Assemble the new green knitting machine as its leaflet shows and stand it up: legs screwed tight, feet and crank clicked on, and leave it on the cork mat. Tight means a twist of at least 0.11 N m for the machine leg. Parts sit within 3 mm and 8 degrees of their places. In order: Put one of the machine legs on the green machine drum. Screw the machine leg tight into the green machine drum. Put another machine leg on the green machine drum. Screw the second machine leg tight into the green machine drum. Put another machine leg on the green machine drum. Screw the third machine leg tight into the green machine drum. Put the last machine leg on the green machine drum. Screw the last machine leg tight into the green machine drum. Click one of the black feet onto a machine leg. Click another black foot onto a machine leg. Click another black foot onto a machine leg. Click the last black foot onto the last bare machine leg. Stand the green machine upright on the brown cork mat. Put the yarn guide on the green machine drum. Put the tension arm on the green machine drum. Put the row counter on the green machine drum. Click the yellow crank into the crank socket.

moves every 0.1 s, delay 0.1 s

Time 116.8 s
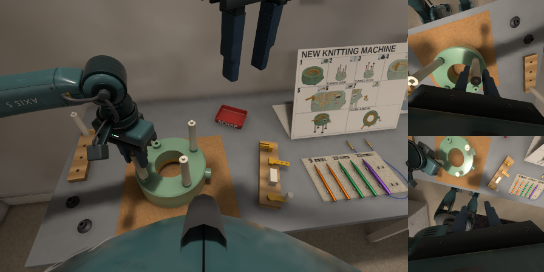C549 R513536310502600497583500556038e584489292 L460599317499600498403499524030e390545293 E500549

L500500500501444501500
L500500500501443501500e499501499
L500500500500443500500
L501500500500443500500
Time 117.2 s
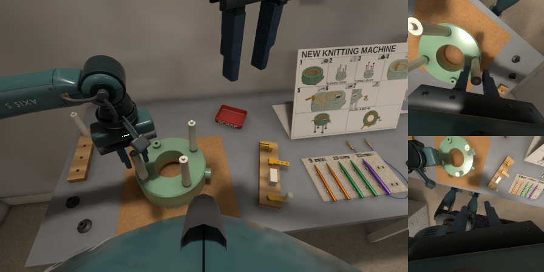C549 R513536310502600497583500556038e584489292 L460599317500600499416499445030e390546293 E500549

L500500500500442501500
L500500500501442501500e499500499
L501500500501447501500
L500500500500466500500
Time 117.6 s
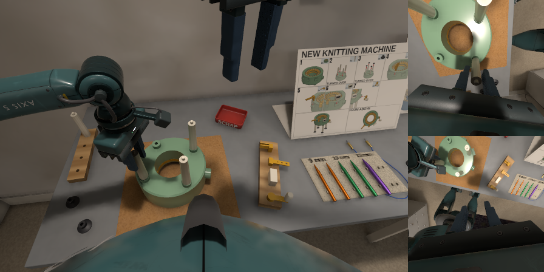C549 R513536310502600497583500556038e584489292 L460599317502600500484500401030e389547292 E500549

L500500500500487500500
hold
hold
L500500500500500500482
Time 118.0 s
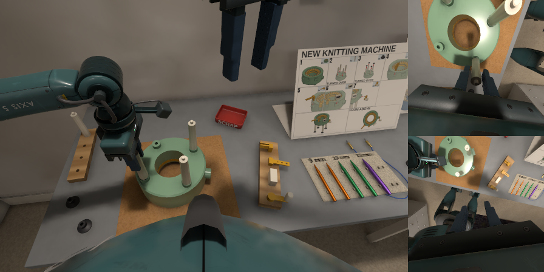C549 R513536310502600497583500556038e584489292 L460599317502600500505500400030e389547292 E500549

hold
hold
hold
L500500500499504500500
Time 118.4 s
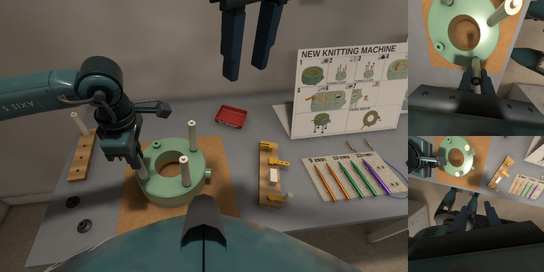C549 R513536310502600497583500556038e584489292 L460599317502600500505500400020e389547292 E500549

L500500500499524500500
L500500500499544500500
L500500500499554499500
L500500499499556499500e502494502
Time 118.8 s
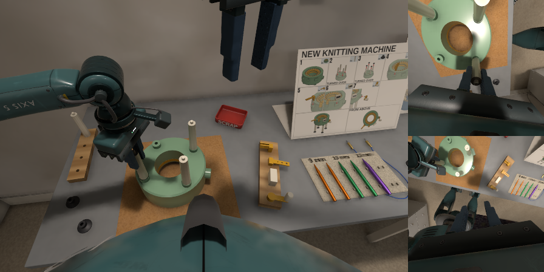C549 R513536310502600497583500556038e584489292 L460599318501600500463500407020e389547292 E500549

L500501499499557499500
L500500500498557500500
L500500500498557500500
L500501500498556500500
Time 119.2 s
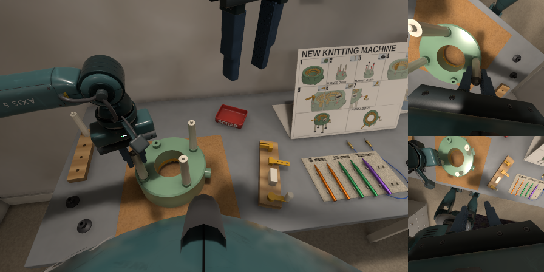C549 R513536310502600497583500556038e584489292 L460598317500600499406500465020e389545293 E500549

L500501500498557500500
L500501500498557500500
L500500500499557500500e500496501
L500500500499557500500
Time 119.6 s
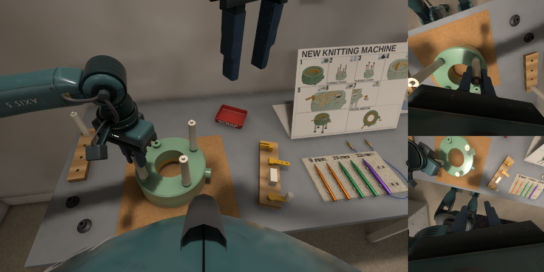C549 R513536310502600497583500556038e584489292 L460599317499600499411499546020e390545293 E500549

L500500500499556499500
L500500500499557499500
L500500500499556500500
L500500500499556499500e500494500
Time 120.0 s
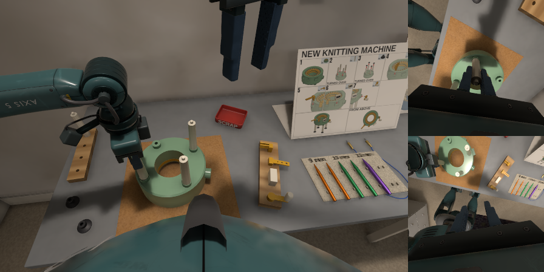C549 R513536310502600497583500556038e584489292 L460599317498600501473499596020e390544293 E500549

L500500500498557499500
L500500500498557500500
L500500500498557500500
L500501500498557500500
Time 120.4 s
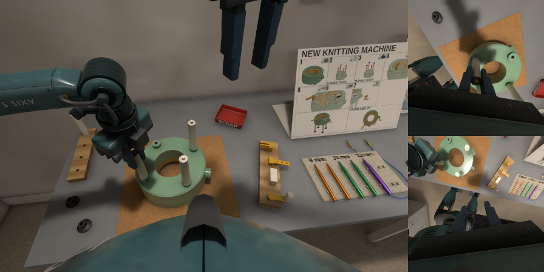C549 R513536310502600497583500556038e584489292 L460599318499600502554499584020e390542293 E500549

L500500500498557500500
L500500500498557500500
L501500500498556500500e499496500
L501501499498556500500
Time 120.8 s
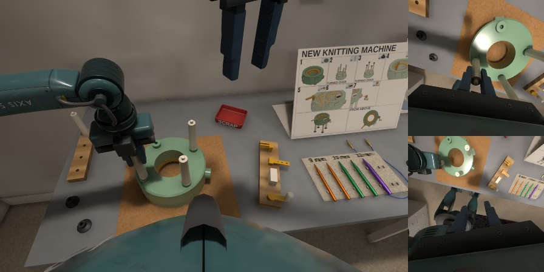C549 R513536310502600497583500556038e584489292 L460599318500600503598499517020e389542292 E500549

L501500499498557500500
L500500500498557500500
L500500500498557500500
L500500500498552500500
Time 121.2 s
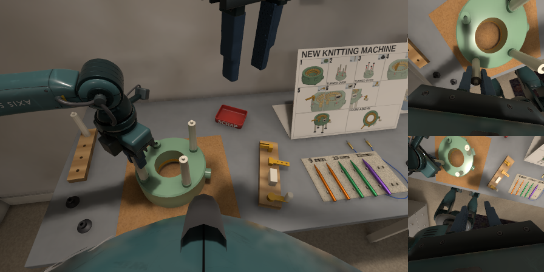C549 R513536310502600497583500556038e584489292 L460599318501600502579500439020e389542292 E500549

L500500499499533500500
L500500499499514500500
hold
L500500500
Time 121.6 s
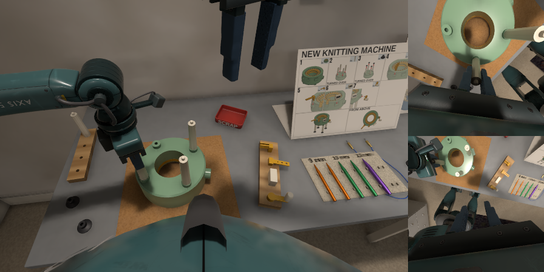C549 R513536310502600497583500556038e584489292 L460599317502600501548500413020e389542292 E500549

L500500500499500500510e501496501
hold
hold
hold
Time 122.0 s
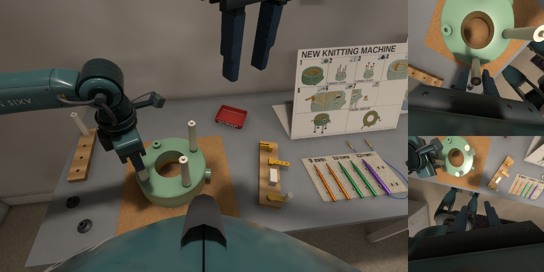C549 R513536310502600497583500556038e584489292 L460599318502600501548500412030e389541292 E500549

L500500500500495500500
L500500500500475500500
L500500500500454500500
L500500500501443501500
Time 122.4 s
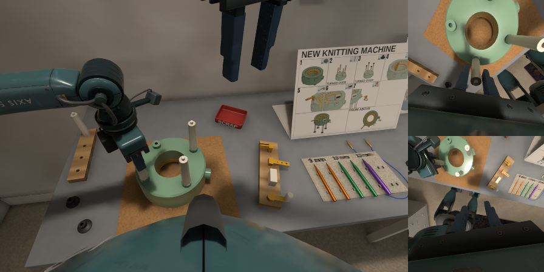C549 R513536310502600497583500556038e584489292 L460599318502600501568499427030e389541292 E500549

L500500500501441501500
L500500500501440501500e501501501
L500500500500440500500
L500500500500440500500
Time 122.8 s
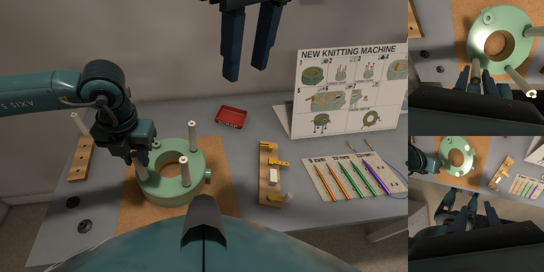C549 R513537310502600497583500556038e584490292 L460600318500600502600500504030e389543293 E500549

L499500500501441501500e501501501
L499500500501440501500
L500500500501440501500
L500500500500440500500e501499501
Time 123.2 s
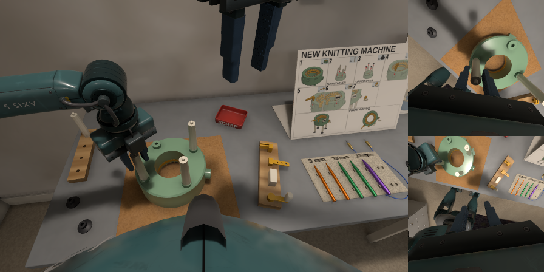C549 R513537310502600497583500556038e584489292 L460600318499600502561500579030e390543293 E500549

L500500500501444500500
L500500500501464501500
L500500499500487500500
hold
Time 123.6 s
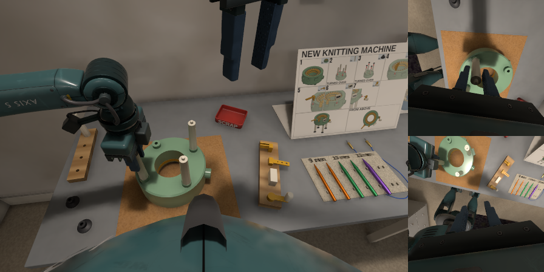C549 R513536310502600497583500556038e584489292 L460599318498600501502499600030e390543293 E500549

hold
L500500500500500500482
hold
hold
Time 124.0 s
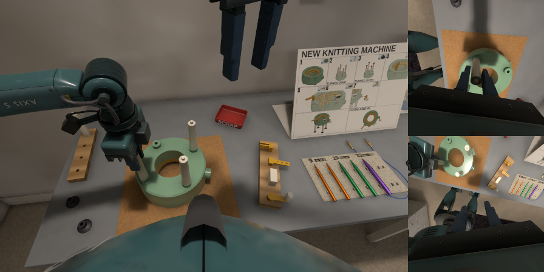C549 R513536310502600497583500556038e584489292 L460599317499600501501499600022e390543293 E500549

hold
L500500500500504500500
L500501500500521500500
L500501500500538500500
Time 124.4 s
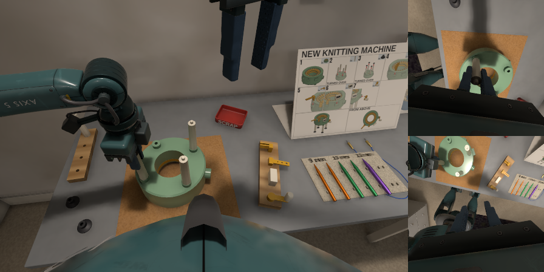C549 R513536310502600497583500556038e584489292 L460599317499600501507499600020e390543293 E500549

L500501500499547500500
L500502501499550500500
L500502500499549499500
L500502500499547499500
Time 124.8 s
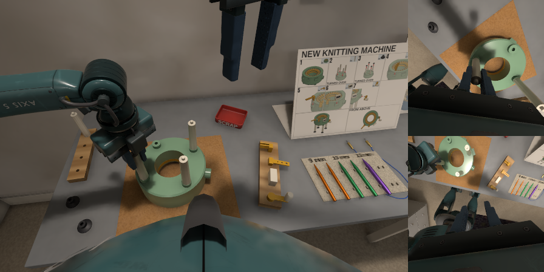C549 R513536310502600497583500556038e584489292 L460599318499600502568499573020e390543293 E500549

L500502500499538500500
L500502500499528500500
L500502500499523500500e500498500
L500502500498522500500
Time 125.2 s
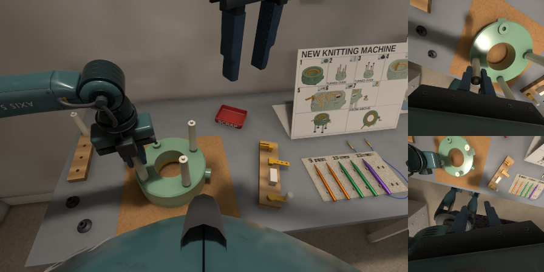C549 R513536310502600497583500556038e584489292 L460599318500600503595499530020e389543293 E500549

L500502500498522500500
L500502500499520500500
L500502500499513500500
hold
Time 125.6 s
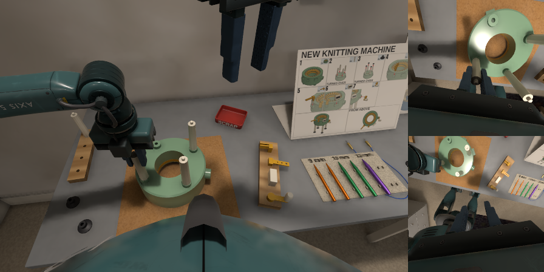C549 R513537310502600497583500556038e584489292 L460600318500600503600500501020e389543292 E500549

hold
L500500500500500500500
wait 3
L500500500500500500519
hold
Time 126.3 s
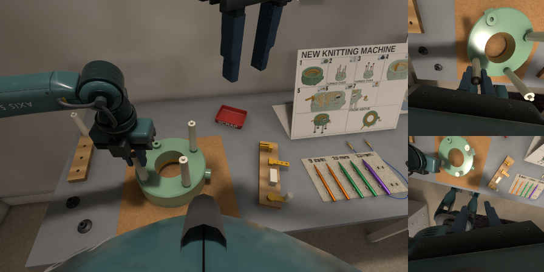C549 R513536310502600497583500556038e584489292 L460600318501600503600499500020e389543292 E500549

hold
hold
L500499500
L500487500499500500500
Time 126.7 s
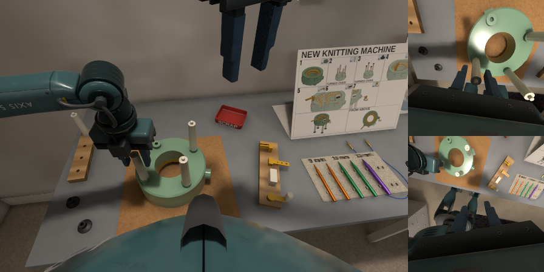C549 R513536310502600497583500556038e584489292 L460600317501600502600499500039e389543292 E500549

L500472501
L498465503500497500500
L494467506500491500500
L485477512500477500500
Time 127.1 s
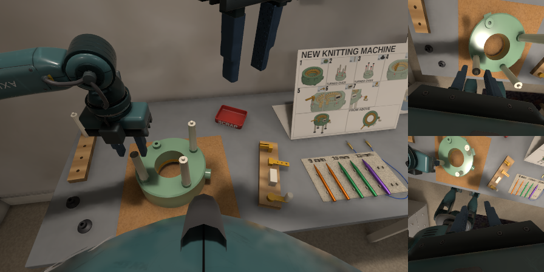C549 R513536310502600497583500556038e584489292 L459589318501600502600499503039e389539292 E500549

L476488519499462500500
L471496522499454500500
L472500523500453500503e490497489
L470503524500453500500
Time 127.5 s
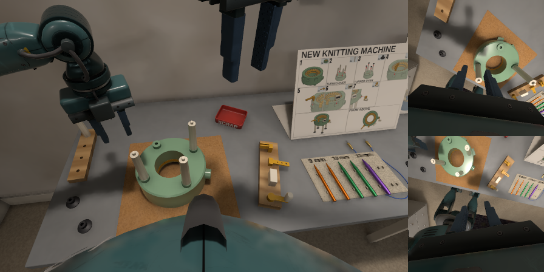C549 R513536310502600497583500556038e584489292 L449584326501600501584499555039e385536289 E500549

L467505527500452500500
L465508528500453501500
L463510529500453501500
L465510528500454501500
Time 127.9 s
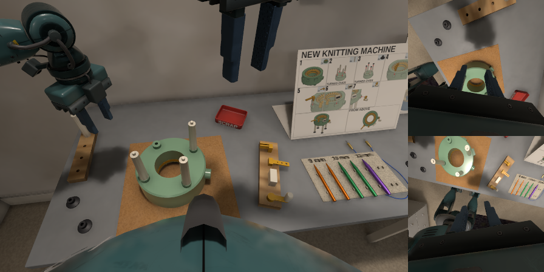C549 R513537310502600497583500556038e584489292 L435586337501600501529499596042e382537285 E500549

L466510527501453501500
L468509526501453501500
L468509526501453501503e502500503
L469509526500454501500e504499505
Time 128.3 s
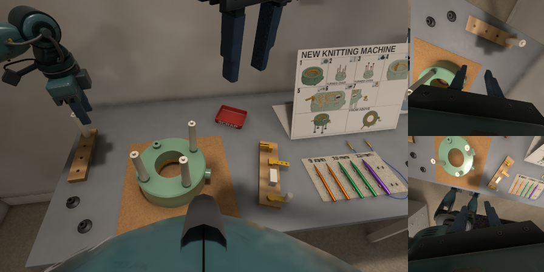C549 R513537310502600497583500556038e584489292 L420590349500600500460500592042e381539284 E500549

L468509526500453501500
L468509526501453501500
L468509526501453501500
L468510527501453501500
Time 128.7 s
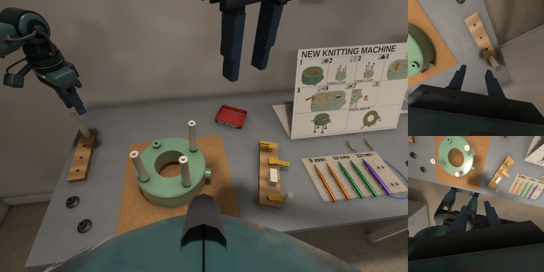C549 R513536310502600497583500556038e584489292 L407594360500600500411500545045e384539287 E500549

L469511526501454501500
L475515521501463501500
L484520513500476501500
L492517506500488501500
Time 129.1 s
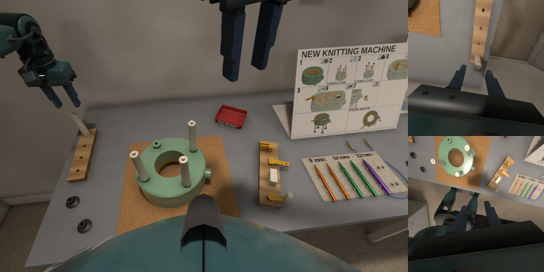C549 R513536310502600497583500556038e584489292 L395600369501600500401501487045e390541294 E500549

hold
hold
L501500500500500500500
hold
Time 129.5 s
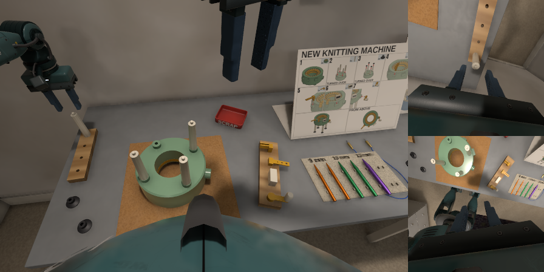C549 R513536310502600497583500556038e584489292 L393603370500600500402500481045e392543295 E500549

hold
L501511499500500500494
L502522498
L501526498
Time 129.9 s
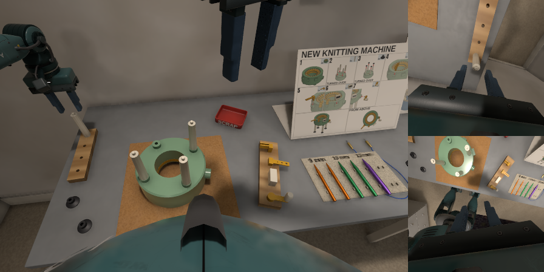C549 R513536310502600497583500556038e584489292 L394606370500600500402500480039e392544295 E500549

L501523499
L500520500
L500518500
L500511500
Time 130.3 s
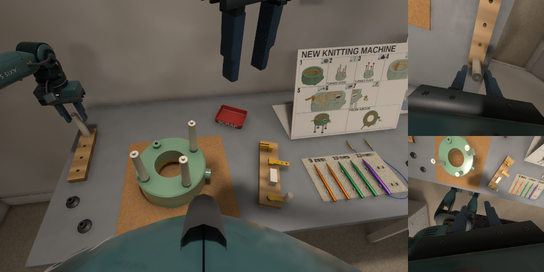C549 R513536310502600497583500556038e584489292 L394615369500600500402500480039e393548296 E500549

L500504500
hold
L500500500501500500475
L500500500
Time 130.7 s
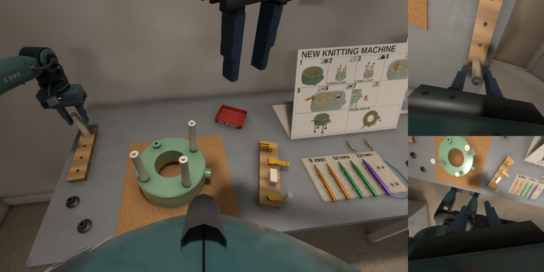C549 R513536310502600497583500556038e584489292 L394617369500600500402500480039e394550296 E500549

hold
hold
hold
hold
